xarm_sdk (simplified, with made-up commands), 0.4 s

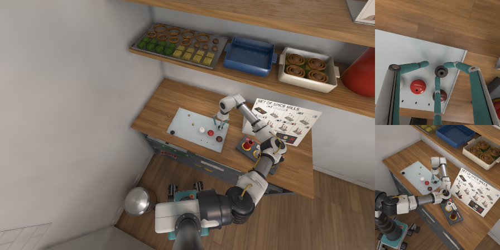R 570 -321 35, -2 -2 -100, -71 -71 4, 45, tips 0 -34 200, 22 14 200, -24 14 200. Base. Camera 70 -16 1011, 48 -4 -88, -10 -100 0
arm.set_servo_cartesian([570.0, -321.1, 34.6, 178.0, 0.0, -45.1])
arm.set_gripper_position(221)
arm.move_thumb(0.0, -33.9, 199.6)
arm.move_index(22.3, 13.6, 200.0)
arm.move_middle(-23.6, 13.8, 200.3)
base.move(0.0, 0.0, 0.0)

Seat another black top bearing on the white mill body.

arm.set_servo_cartesian([590.0, -292.6, 67.7, 184.7, -0.1, -46.7])
arm.set_gripper_position(147)
arm.move_thumb(0.0, -33.6, 199.6)
arm.move_index(14.2, 11.8, 198.2)
arm.move_middle(-14.8, 13.4, 198.4)
base.move(0.1, 0.1, 0.0)
